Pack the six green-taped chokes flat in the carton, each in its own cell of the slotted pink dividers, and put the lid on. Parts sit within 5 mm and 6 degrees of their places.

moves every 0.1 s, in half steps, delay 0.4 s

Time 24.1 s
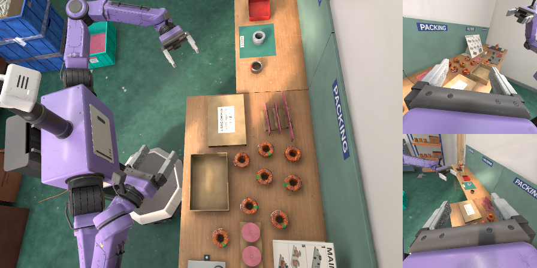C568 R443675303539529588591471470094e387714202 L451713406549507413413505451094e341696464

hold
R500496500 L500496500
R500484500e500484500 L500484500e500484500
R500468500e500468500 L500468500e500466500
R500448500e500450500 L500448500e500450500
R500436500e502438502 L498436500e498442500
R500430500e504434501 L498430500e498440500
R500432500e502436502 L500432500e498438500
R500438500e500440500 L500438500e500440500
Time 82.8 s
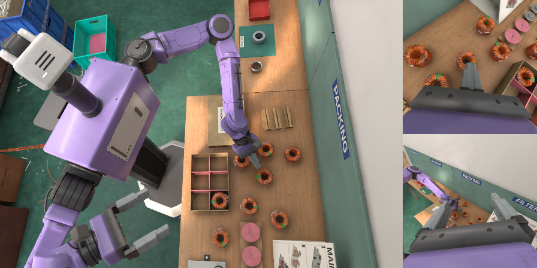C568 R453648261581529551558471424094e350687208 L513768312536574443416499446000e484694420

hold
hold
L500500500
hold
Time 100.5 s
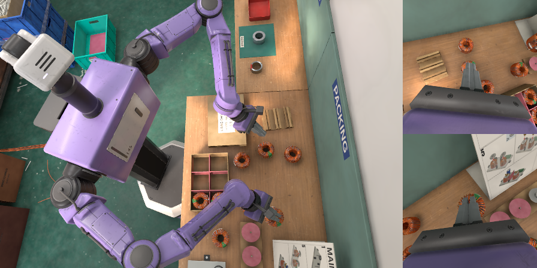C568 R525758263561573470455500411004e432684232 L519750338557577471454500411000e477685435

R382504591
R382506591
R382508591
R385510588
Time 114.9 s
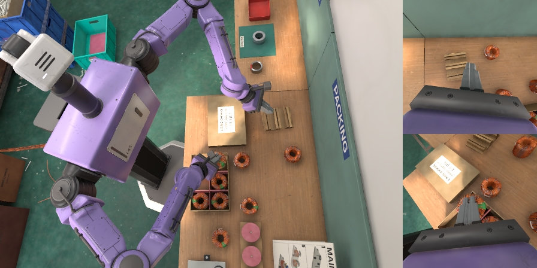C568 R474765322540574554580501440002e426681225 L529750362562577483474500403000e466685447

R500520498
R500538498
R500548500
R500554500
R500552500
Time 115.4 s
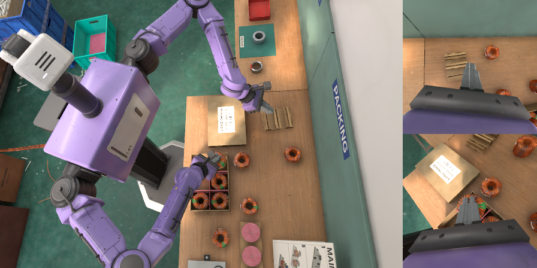C568 R474766322540574554580501440003e427682226 L529750362562577483474500403000e466685447

R500542498
R498528498
R498514498
hold
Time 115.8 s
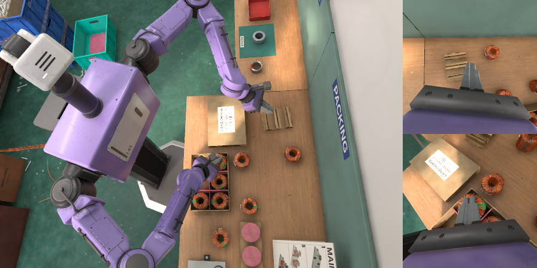C568 R475773322540574554580501440003e427688226 L529750362562577483474500403000e466685447

hold
hold
R500498500500500500495
hold
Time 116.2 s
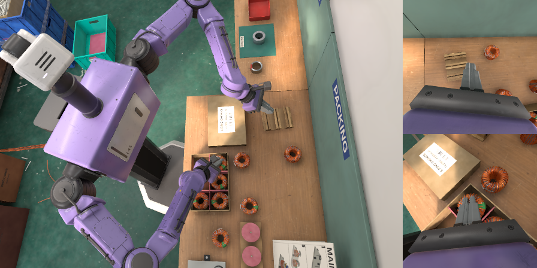C568 R475779322540574554580501440004e427693226 L529750362562577483474500403000e466685447

hold
hold
R498498500
R500484500
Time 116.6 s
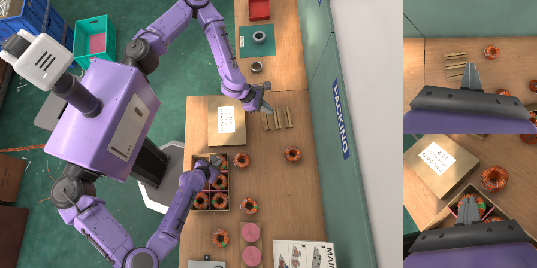C568 R475779322540574554580501440000e427693226 L529750362562577483474500403000e466685447

R500464500
R500442500
R498428500
R498436500
R498452500
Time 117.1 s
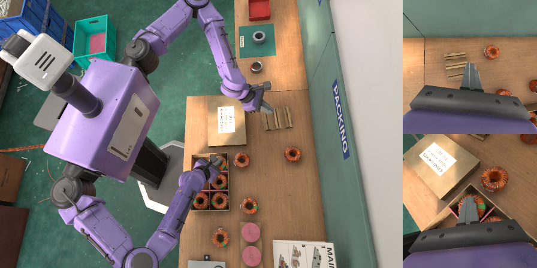C568 R475779322540574554580501440000e427693226 L529750362562577483474500403000e466685447

hold
hold
R500496500
hold
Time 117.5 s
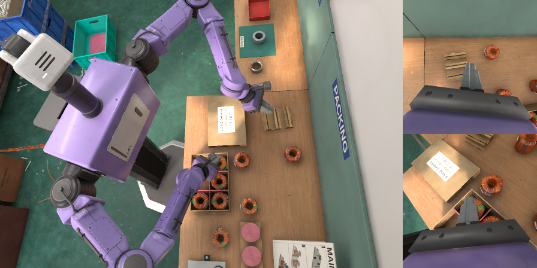C568 R475769322540574554580500440000e427684226 L529750362562577483474500403000e466685447

hold
R500500500
B497500503
B487500511
B472499524
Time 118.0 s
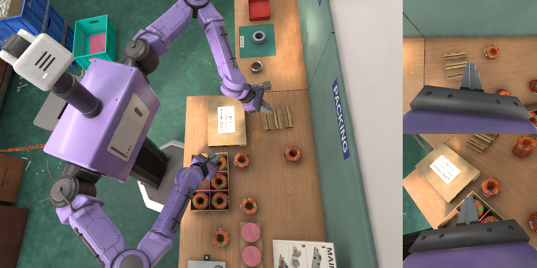C568 R474765322540574554580501440000e426681225 L529750362562577483474500403000e466685447

L493496505 B457499536
R489494508 B446498545
B439497550
L495496503 B437497554
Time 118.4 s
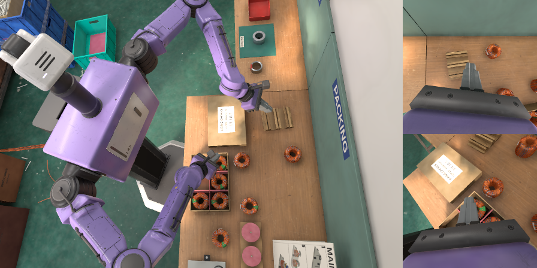C568 R473766324538574555581501442000e426681227 L526751365562577485476500403000e463685448

B439497551
L502500498 B444498546
B454498539
B466499528
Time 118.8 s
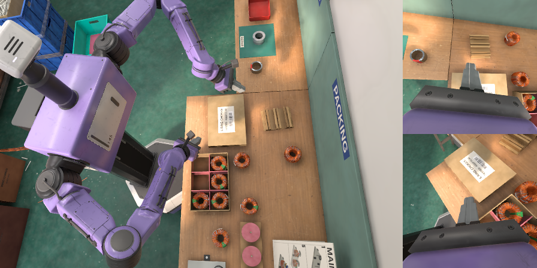C568 R451765344531574559588500453000e420681239 L498750392564576493489500401000e429685464

L505502497 B481499516
R507504496 L511504494
L511504494
hold
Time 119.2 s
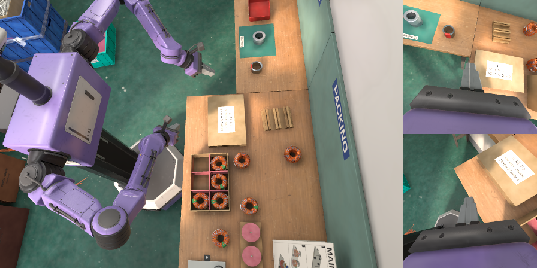C568 R429765360524574563594500465000e411681252 L469750413565576501502500400000e389685476

hold
hold
R504496489500506500500
R517494472500512500500
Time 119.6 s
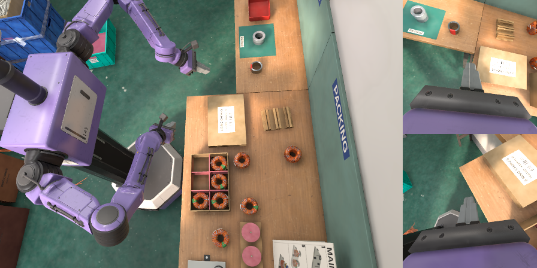C568 R427766361522574563594501466000e409681254 L467750414564577502503500400000e382685477

R538490444500524500500
R551486418500534498500
R561480398500542498500
R567478389500546498500
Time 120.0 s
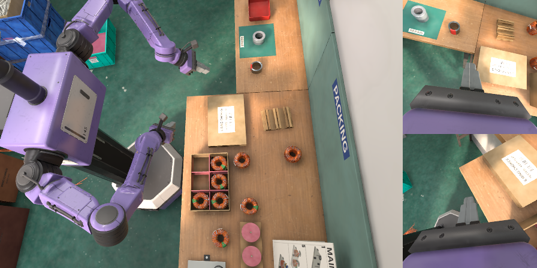C568 R426765361523574563594500466000e409681254 L466750415564576502503500400000e382685477

R572478382502550498500 L500500498
R574478381502550500500
R574482381500550500500
R577484383500550498500
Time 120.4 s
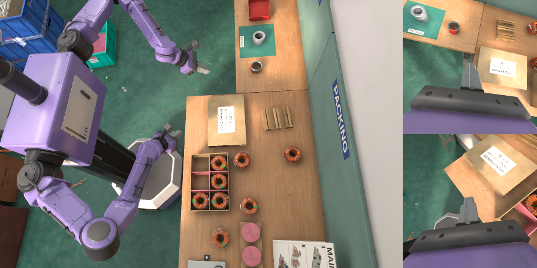C568 R435763347535574558586500448000e403681245 L467750415564577502503500400000e382685477

R579492386500550498500
R582496390500552498500
R587502393500552498500
R589508395500552498500
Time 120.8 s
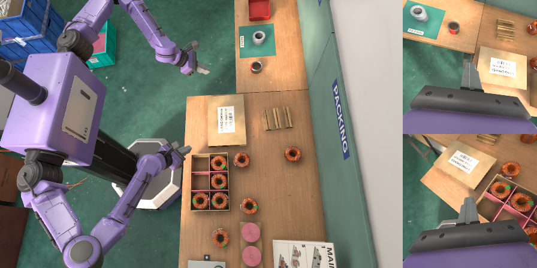C568 R447759328550573546568500427000e393681234 L467750414564577502503500400000e382685477

R593514396500550498500
R594520400500550498500
R597522401500550498500
R595522404500550498500
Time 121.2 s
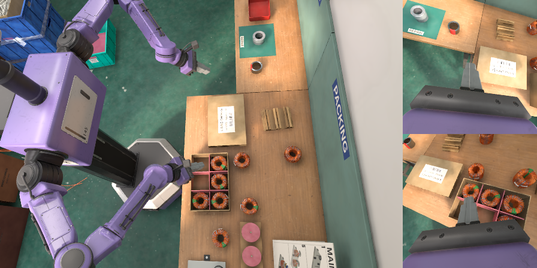C568 R461759310562573530544500410000e387682230 L467750414564577502503500400000e382685477

R583520414500548498500
R567518429500544498500
R547514450500536498500
R534512465500526498500
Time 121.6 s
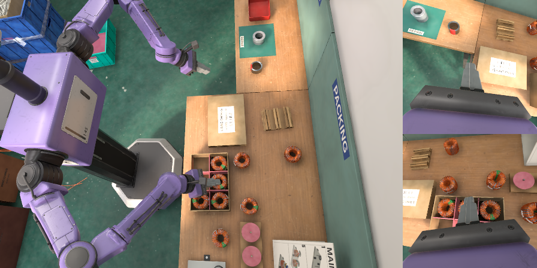C568 R476762293568572512517500401000e389684231 L467750414564577502503500400000e382685477

R529520470500516500500
R531528471
R524530477
R514526487
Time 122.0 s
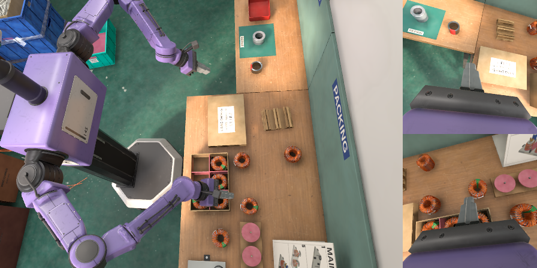C568 R487765282569572495493500400000e394686235 L467750414564577502503500400000e382685477

R505516495
hold
hold
hold
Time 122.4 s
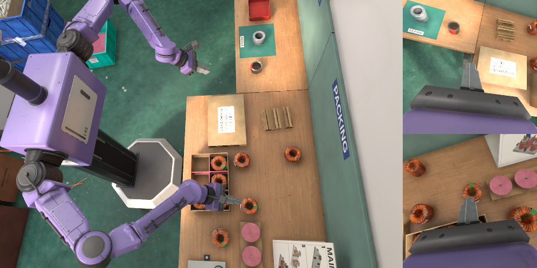C568 R492769278569572492488500401000e396688237 L467750414564577502503500400000e382685477

hold
R512504498
R525508495
R547516491
R563522489
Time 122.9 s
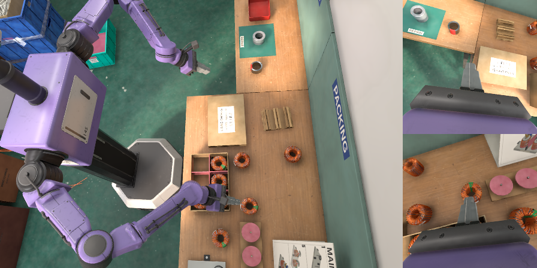C568 R492771277569572492488500401000e397689238 L467750415564577502503500400000e382685477

R563526489
R551528492
R531530494
R515532495
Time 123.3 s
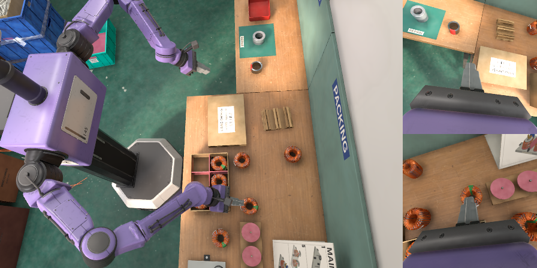C568 R497772276569572492489500401000e398690239 L467750414564576502503500400000e382685477

R506528499
R502524498
R502514500
R500508500500498500510
